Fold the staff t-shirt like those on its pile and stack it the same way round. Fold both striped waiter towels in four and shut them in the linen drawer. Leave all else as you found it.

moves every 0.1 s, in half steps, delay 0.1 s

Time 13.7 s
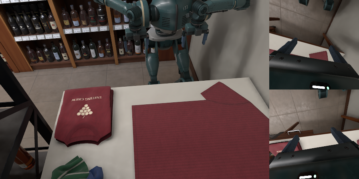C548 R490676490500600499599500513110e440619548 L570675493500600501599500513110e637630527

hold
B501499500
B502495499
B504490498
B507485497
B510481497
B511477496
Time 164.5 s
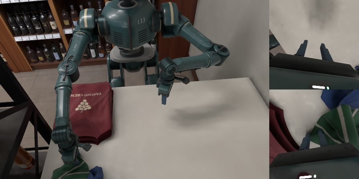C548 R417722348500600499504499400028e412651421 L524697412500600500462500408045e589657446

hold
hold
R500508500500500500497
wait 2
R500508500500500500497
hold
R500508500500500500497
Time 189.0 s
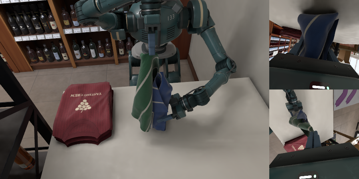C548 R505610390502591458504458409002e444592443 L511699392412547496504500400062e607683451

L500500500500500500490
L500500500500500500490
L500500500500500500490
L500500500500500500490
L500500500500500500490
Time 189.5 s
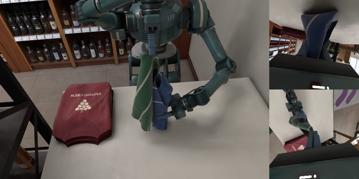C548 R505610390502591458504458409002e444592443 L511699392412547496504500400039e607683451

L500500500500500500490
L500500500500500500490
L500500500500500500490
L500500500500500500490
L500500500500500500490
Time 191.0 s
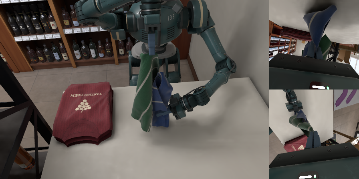C548 R505610390502591458504458409002e444592443 L511699392412547496504500400003e607683451

hold
hold
hold
hold
hold
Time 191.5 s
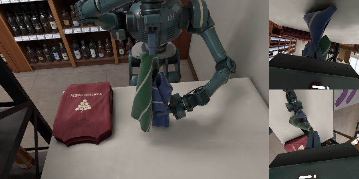C548 R505610390502591458504458409002e444592443 L511699392412547496504500400003e607683451

hold
hold
hold
hold
hold
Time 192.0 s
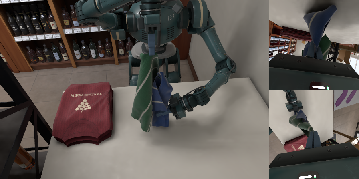C548 R505610390502591458504458409002e444592443 L511699392412547496504500400003e607683451

hold
hold
hold
hold
hold
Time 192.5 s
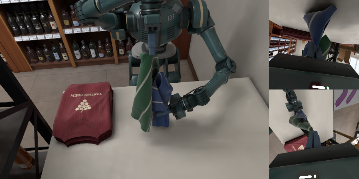C548 R505610390502591458504458409002e444592443 L511699392412547496504500400003e607683451

hold
hold
hold
hold
hold
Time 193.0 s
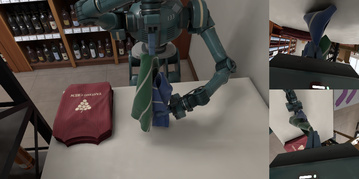C548 R505610390502591458504458409002e444592443 L511699392412547496504500400003e607683451

hold
hold
hold
hold
R497502501 L510498501
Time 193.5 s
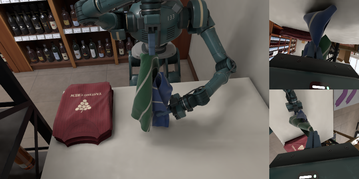C548 R505610390502591458504458409002e444592443 L511699392412547496504500400003e607683451

R494506500 L523496501
R490508499 L537494501
R485510500 L546492502
R485512501 L551492504
R485512501 L551492504499500497500
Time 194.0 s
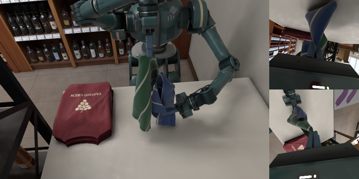C548 R502612390502591458504458410002e440594443 L522697392412547496505500400003e613681454

R484514499 L549488503
R482516498 L547484502501500496500
R482520498501500498500 L547482502502500494500
R480522498 L547478502500500494500
R479522500 L546476502501500492500
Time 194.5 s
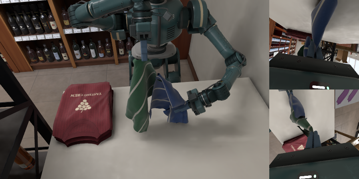C548 R497618390503591458504458410002e434597443 L536692393414551496505500400003e621677458

R479522500 L546476502501500492500
R479524500 L546478502501500492500
R482522498 L544478501501500492500
R485518500 L535482503500502494500
R487512500 L527488502499502496500
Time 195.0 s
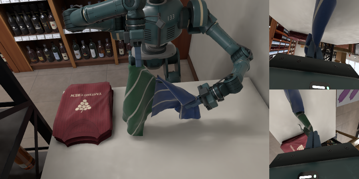C548 R492623390503591458504458410002e429601443 L546687393418557496505500400003e627671459

R494508500 L515492500501500498500
R498502499
hold
hold
hold
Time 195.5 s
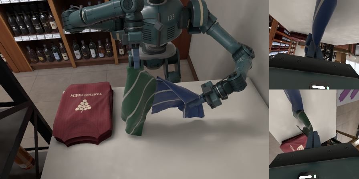C548 R492624390502591458504458409002e428601443 L548686393418558496505500400003e628670459

hold
hold
hold
R498498499 L502502501
R494494500 L504504499
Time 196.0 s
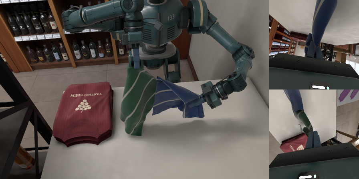C548 R492624390502591458504458409002e428601443 L548686393418558496504500400003e628671460

R492492499 L508504501
R492492499 L508504501
R492492499 L508504501
R491490501 L508504501
R491490501 L508504501
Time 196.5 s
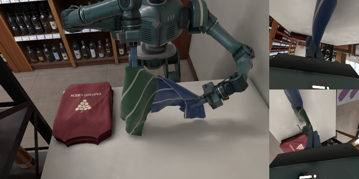C548 R489621390503591458504458409002e427601444 L550687394418558496504500400003e629671461

R492490499 L508504501
R492490499 L511506499
R492490499 L511506499
R489490501e498490508 L510506501
R487490500499502502500 L510506501
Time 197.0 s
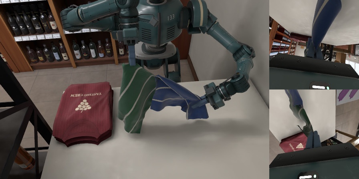C548 R488620390503591458504458409002e426600445 L552688393418558496504500400003e630671461

R488488498 L510506501
R488488498 L513508500
R488486498 L513510500
R500500500500500500500 L498500499500500500500
hold
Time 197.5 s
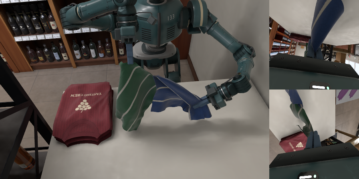C548 R487619390503591458504458409002e426600446 L553688394418557496504500400003e630671462

hold
hold
hold
hold
hold
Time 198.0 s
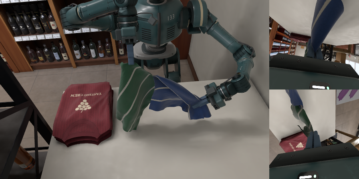C548 R487619389503591458504458409002e426600446 L552688393418558496504500400003e630671462

hold
hold
hold
hold
hold
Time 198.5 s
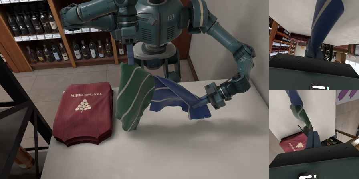C548 R487619389503591458504458409002e426600446 L552688393418558496504500400003e630671462

hold
hold
hold
hold
hold
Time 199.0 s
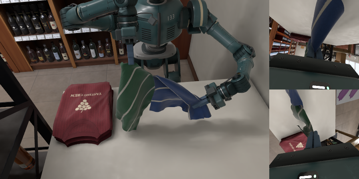C548 R487619389503591458504458409002e426600446 L552688393418558496504500400003e630671462

hold
hold
hold
hold
hold
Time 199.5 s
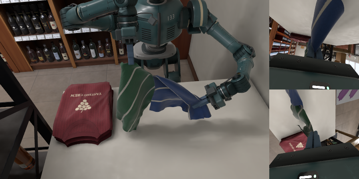C548 R487619389503591458504458409002e426600446 L552688393418558496504500400003e630671462

hold
hold
hold
hold
hold
hold
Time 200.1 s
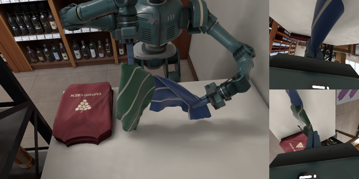C548 R487619389503591458504458409002e426600446 L552688393418558496504500400003e630671462

hold
L502504501
R498498499499502502500
hold
hold
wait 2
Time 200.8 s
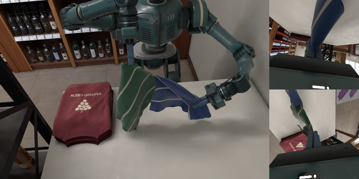C548 R487619389502591458504458409002e426600445 L552688393418557496504500400003e630671462

hold
hold
R496496501 L502504501
R494494500
R492490499 L504506499
R490488499 L506508500
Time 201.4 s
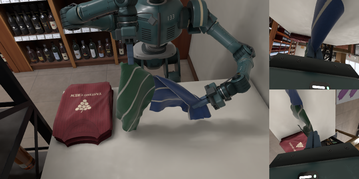C548 R486618389502591458504458409002e426599446 L552689393418557496504499400003e630671462

R488488498 L508508501
R487488500 L508510501
R485486500 L510512501
R485484500 L510512501
R486482498497502501500 L512512502
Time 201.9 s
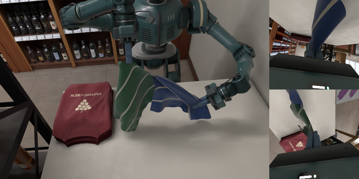C548 R484617389502591459504459409002e425599446 L553689394418557496504499400003e630671462

R486482498 L513512500
R485484500 L511512499
R485484500 L511512499
R485482500 L512514502
R485482500 L512514502503498499500
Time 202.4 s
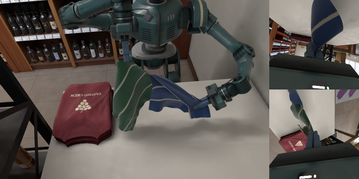C548 R483615389502591458504458409002e425599447 L554690394418557496504499400003e631671463

R485484500 L512514502
R484484499 L511514499
R485484500 L511512499
R490486499 L510512501
hold
